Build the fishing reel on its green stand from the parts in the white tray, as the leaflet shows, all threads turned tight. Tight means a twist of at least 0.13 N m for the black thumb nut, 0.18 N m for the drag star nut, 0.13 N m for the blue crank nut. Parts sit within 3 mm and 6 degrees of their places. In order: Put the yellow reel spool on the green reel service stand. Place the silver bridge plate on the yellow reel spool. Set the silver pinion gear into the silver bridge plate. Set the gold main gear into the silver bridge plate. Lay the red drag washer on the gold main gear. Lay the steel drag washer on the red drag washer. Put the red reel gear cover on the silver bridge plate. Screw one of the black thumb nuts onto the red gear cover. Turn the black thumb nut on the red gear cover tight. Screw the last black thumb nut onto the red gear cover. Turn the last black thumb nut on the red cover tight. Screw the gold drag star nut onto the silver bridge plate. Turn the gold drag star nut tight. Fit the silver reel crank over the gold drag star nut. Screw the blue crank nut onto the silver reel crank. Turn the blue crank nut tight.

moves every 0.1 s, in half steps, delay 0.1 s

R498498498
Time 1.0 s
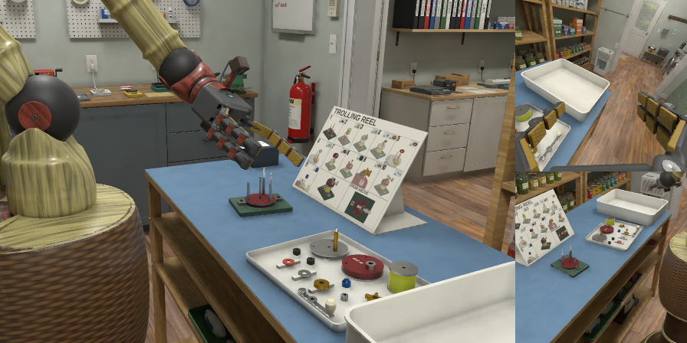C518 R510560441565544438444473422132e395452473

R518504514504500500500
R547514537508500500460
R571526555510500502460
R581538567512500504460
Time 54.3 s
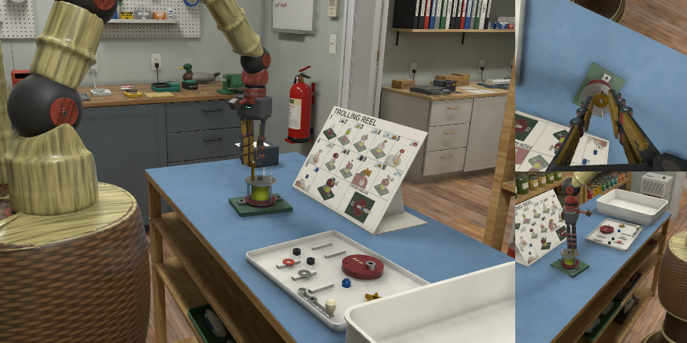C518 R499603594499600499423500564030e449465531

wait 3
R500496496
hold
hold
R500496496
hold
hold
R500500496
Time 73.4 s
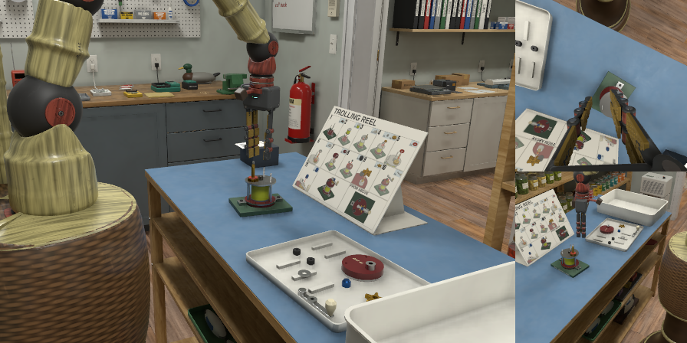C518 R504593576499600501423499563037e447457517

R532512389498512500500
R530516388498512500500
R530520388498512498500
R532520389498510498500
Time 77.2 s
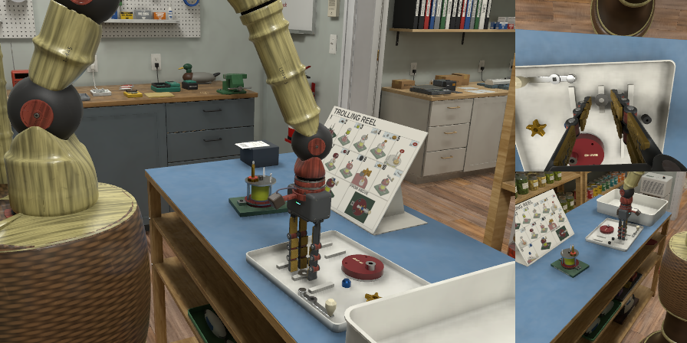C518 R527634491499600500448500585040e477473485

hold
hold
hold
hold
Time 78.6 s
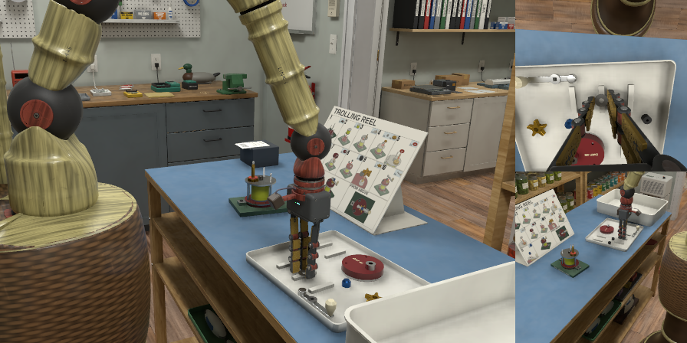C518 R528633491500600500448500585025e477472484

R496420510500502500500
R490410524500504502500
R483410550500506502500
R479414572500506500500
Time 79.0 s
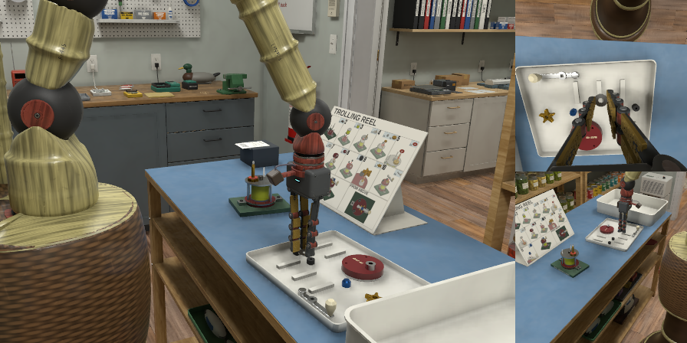C518 R527619494500600500449500586019e468463485

R479438568500504500500
R487470536
hold
R500500496502500502500
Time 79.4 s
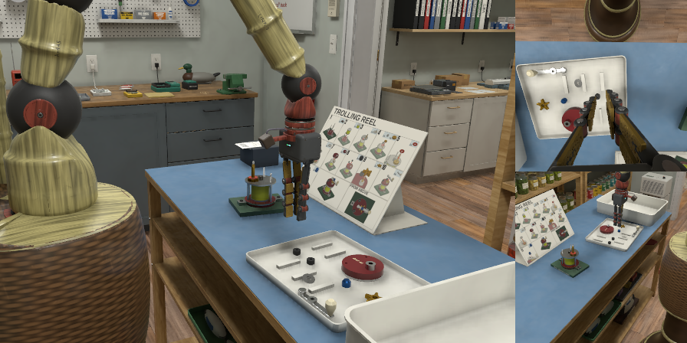C518 R523606506501600499452501588020e458456489

hold
hold
hold
R502498484500530500515
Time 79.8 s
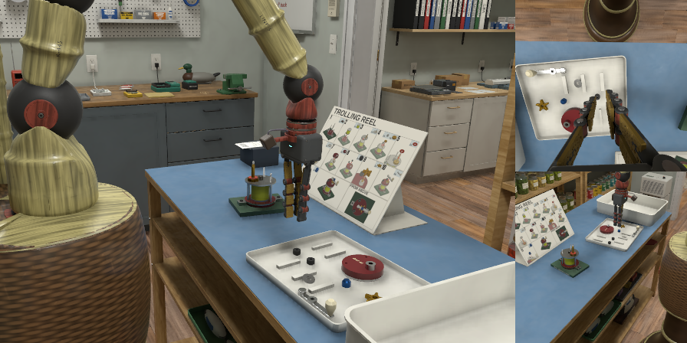C518 R524607505500600500452500587020e459457489

R509504466500560500500
R513516456500576500500
R513526456500584500500
R513534458500588500500
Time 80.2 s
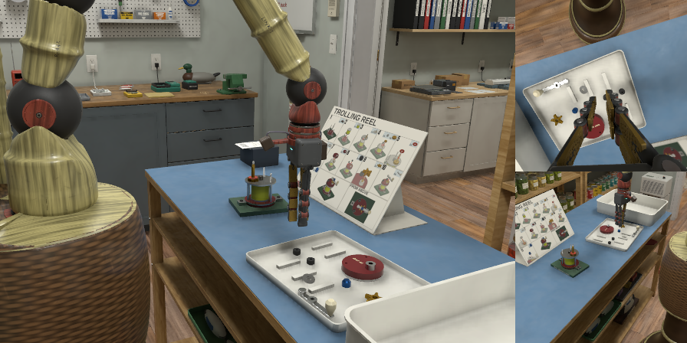C518 R525609500500600500486500599020e461458486

R511536460500588498500
R509538464498588498500
R509542466498588500500
R506546472500586500500
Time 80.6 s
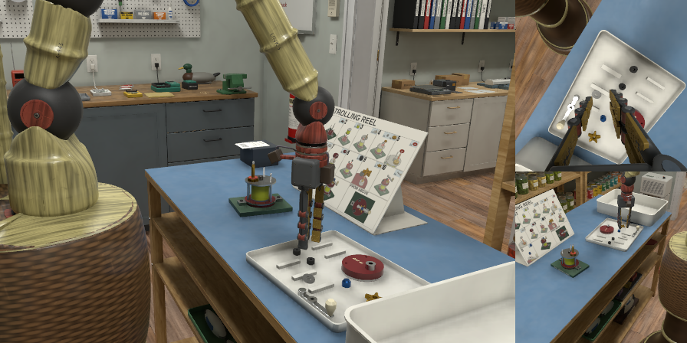C518 R528617491500600500551500586035e467463483

R504548478500584498500
R502538486500568498500
R500528494500550500500
R496514498500530500500
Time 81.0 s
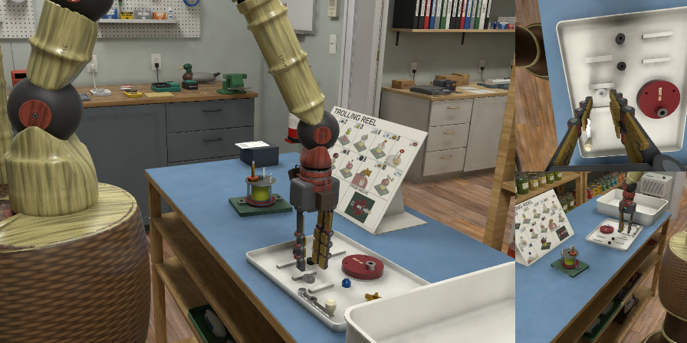C518 R530627486499600500590500543035e474469481

R496506500500514498500
R498498500500506498500
hold
hold
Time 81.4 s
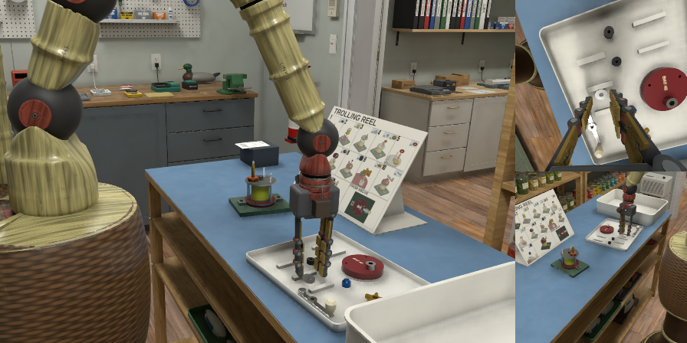C518 R530630486499600500596500528035e476471481

hold
R498504500
R496510500500498500500
R496510500
R498506500
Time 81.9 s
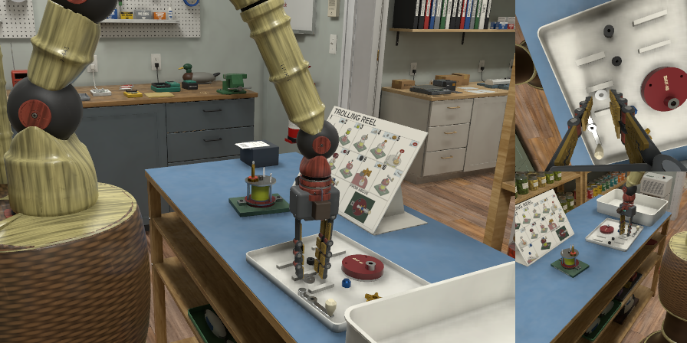C518 R530632486499600500596501529035e477472481

R498504500
R496504500
R496502500
R498502500
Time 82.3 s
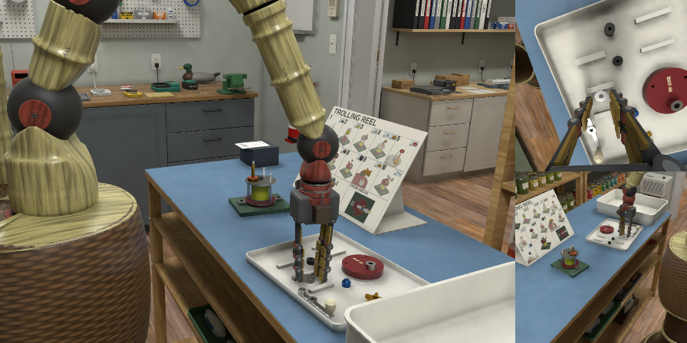C518 R530633486499600500596501529035e478473481

R498502500
hold
R496502500
hold
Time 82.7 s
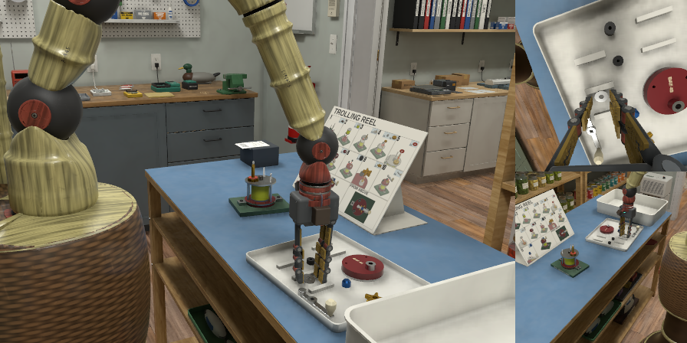C518 R530634486500600500596500529035e478473481

hold
R498496502
hold
hold
R498498500
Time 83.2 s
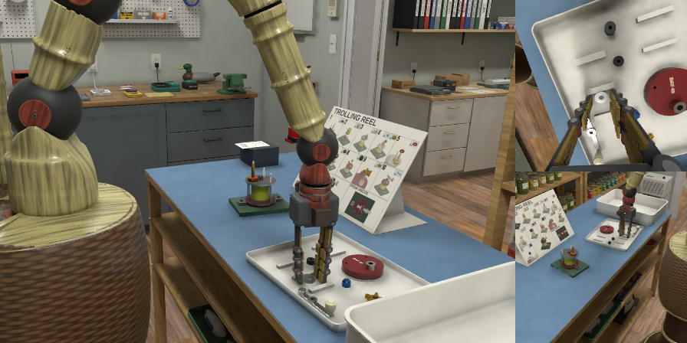C518 R530635486499600500596501529035e478474481

hold
hold
R496498500
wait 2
R498496500500498500483
hold
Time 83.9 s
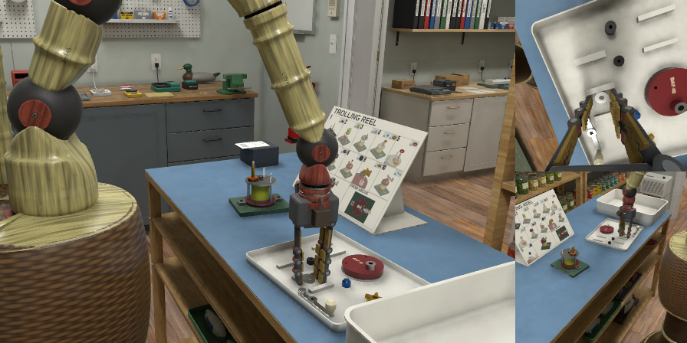C518 R530635486499600500596501529035e478474481

hold
hold
hold
hold
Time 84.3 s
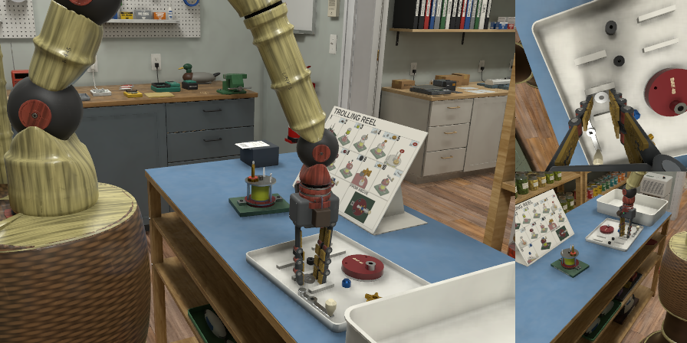C518 R530635486499600500595501530030e479474481

hold
hold
R498496500500500498492
hold
